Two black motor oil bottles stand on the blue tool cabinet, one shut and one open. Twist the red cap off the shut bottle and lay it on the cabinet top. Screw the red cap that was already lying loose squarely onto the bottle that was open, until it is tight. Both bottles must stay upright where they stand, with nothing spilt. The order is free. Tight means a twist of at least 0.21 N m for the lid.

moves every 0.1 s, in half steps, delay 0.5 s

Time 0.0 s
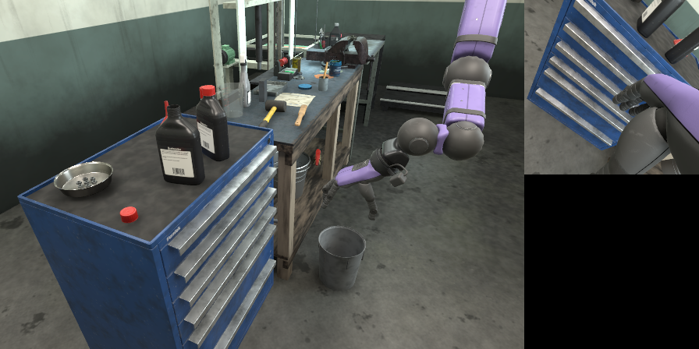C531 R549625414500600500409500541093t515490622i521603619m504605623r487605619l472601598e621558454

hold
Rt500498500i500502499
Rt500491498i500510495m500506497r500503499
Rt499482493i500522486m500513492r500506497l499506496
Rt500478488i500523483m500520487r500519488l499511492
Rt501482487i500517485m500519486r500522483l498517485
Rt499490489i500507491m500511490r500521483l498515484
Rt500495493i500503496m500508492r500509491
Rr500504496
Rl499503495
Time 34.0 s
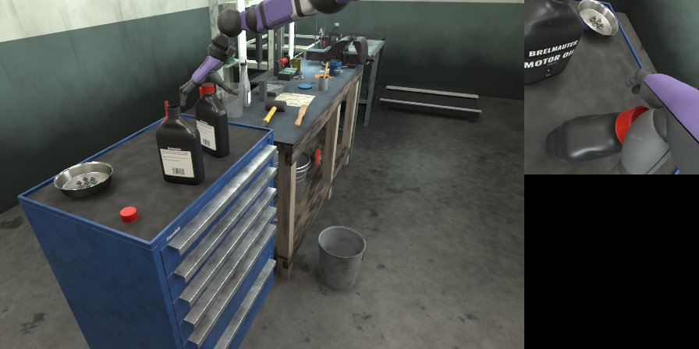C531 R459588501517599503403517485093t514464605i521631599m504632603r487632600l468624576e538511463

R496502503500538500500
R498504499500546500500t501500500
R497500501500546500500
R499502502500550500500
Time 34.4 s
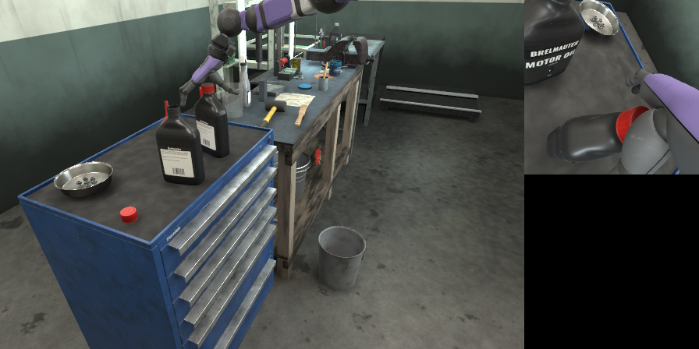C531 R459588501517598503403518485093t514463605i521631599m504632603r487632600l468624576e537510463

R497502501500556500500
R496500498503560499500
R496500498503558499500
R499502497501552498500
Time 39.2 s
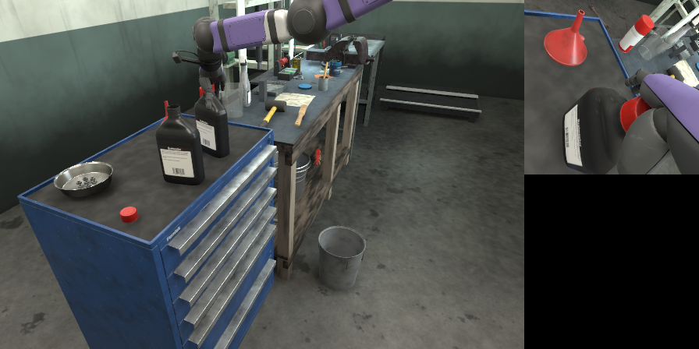C531 R457591501502599483484517597093t515463605i521631599m504632603r487632600l468624576e524522435

R517534489493434492500
R516534488493434492500
R517534489493432492500t499500500
R516534491493430492500
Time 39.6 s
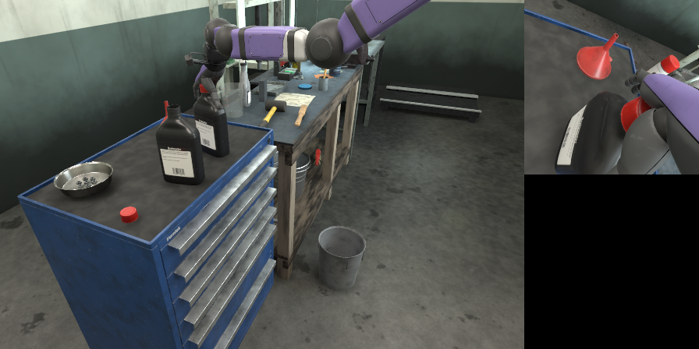C531 R457591501507599489443513581093t515463605i521631599m504632603r487632600l468624576e534535436

R519534490493426492500
R515520490493438492500
R510496494495466493500
R502472496495490497500
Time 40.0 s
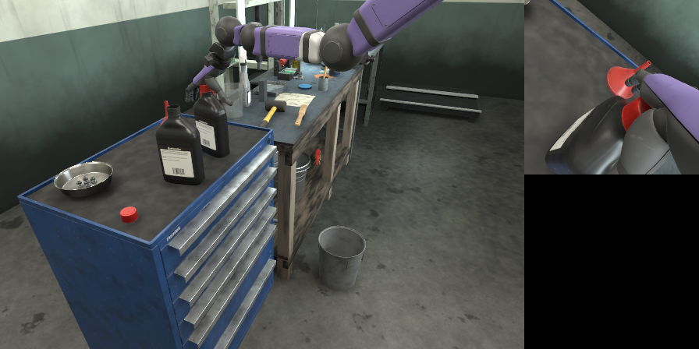C531 R458591501513599495413514547093t515463605i521631599m504632603r487632600l468624576e543538443

R496450500497498505500
R491440504500502513500
R493448501501506519500
R495456502501510519500t500508506i500491508m500491508r500491508l502494508
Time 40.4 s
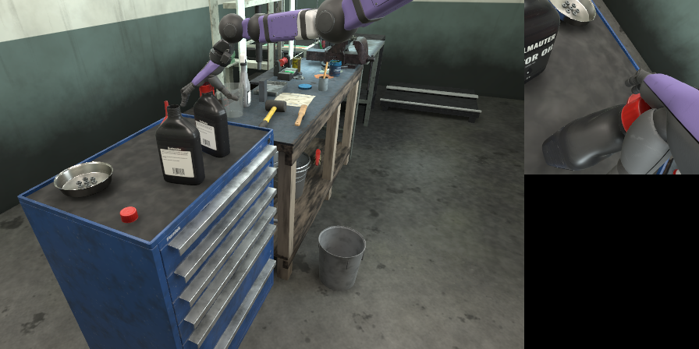C531 R459590501516599501401516503093t515463605i521631599m504632603r487632600l468624576e541523457

R502468501500512513500t500510510i500488511m500488511r500487511l503491512
R506482501500510509500t500512509i500488510m500488510r500487511l503491511
R504496500t500510506i500487509m500487509r500487509l502490510
Rt500511505i500486509m500487508r500487508l501489509
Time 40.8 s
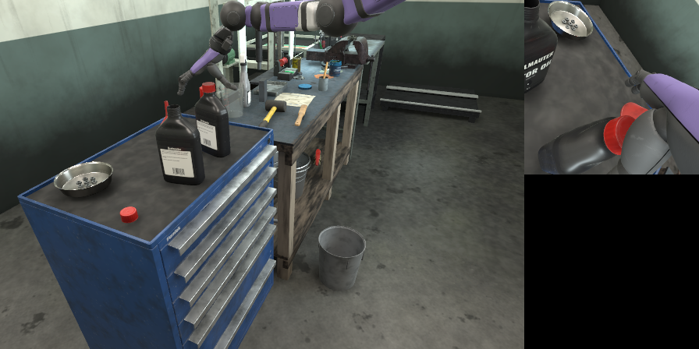C531 R457579501507600500400507505093t515463605i521631599m504632603r487632600l468624576e543524459

R499502502t500510505i500488508m500488508r500487507l500489509
Ri500489506m500488505r500488505l500490507
Ri500488505m500488503r500490502l500491506
Rt500502501i500488504m500488501r500489501l501491505
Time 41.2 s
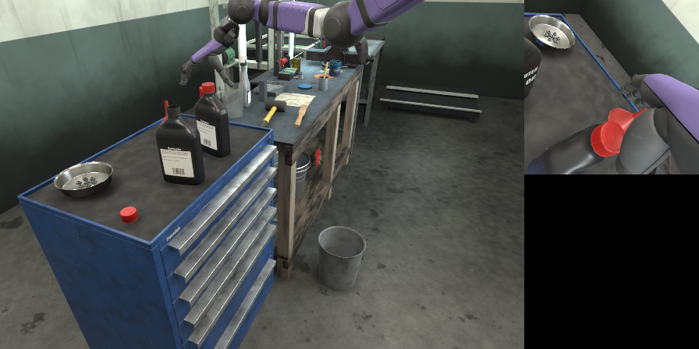C531 R458575502500600500401500511093t515473614i521619610m504620614r487620611l471615588e546528457

Rt500506502i500490503m500488500r500488500l501493504
Rt500510502i500489502m500489500r500488500l501491504
Rt500513501i500495501m500490500r500490500l500491503
Rt500510500i500496501m500495500r500495500l500496502
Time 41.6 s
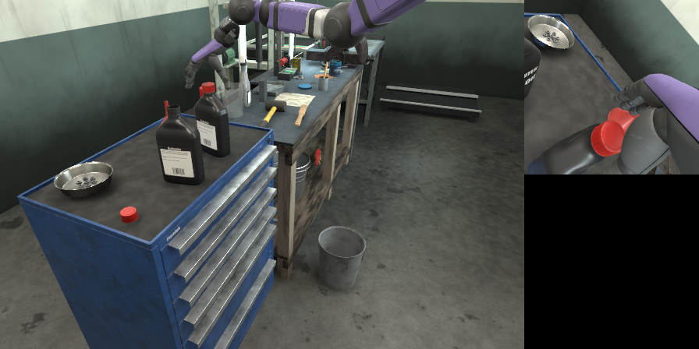C531 R458575502500600500401500511093t515485620i521603619m504605622r487604619l471602598e546529457

Rt500511500i500497500m500497500r500498500l500497501
Rt500511500r500499500l500499500
Rt500507500i500496500m500496499
Rt500501500i500499500m500499500
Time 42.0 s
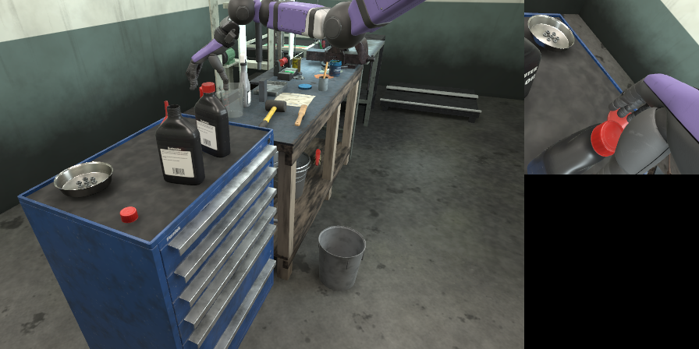C531 R458575502500600500401500511082t515493622i521589623m504590623r488589619l472591603e546529457

Rt500503500i500497500m500499500
Rt501516499i500492500m500497500
Rt500503500i500499500m500499500l500501500
Rt500498500i500503500m500501500l500498501
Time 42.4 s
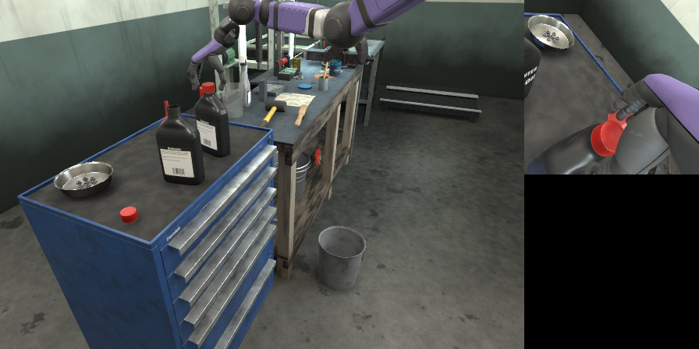C531 R458575502500600500401500511064t515507622i521585623m504586623r488586619l472587605e546529457

hold
Ri500503500m500502500l500499501
Rt500504500i500496500m500495500r500495500l500499500
R503502504m500495500l500498501
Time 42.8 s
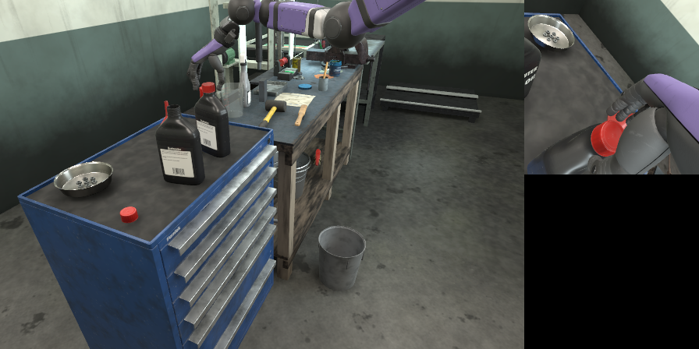C531 R458575502500600500401500511051t515515622i521580623m504583623r488586620l472587605e546529457

Rm500495500r500495500
Rt500503500i500496500m500495500r500495500l500499500
R500500500i500495500m500495500r500495500l500497501
Rt500502500m500495500r500495500l500496501
